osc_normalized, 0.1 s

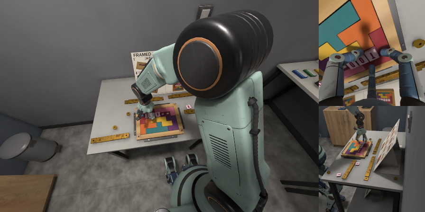R 369 233 50, 1 1 -100, 85 52 1, 47, tips 0 -32 147, 27 15 146, -27 16 147. Base. Camera 45 201 656, 52 -7 -85, -14 -99 0

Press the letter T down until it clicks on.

[0.004, -0.058, 0.005, 0.000, 0.000, 0.000, 0.34, 0.000, 0.000, 0.000, 0.000, 0.000, 0.000, 0.000, 0.000, 0.000, 0.000, 0.000, 0.000]
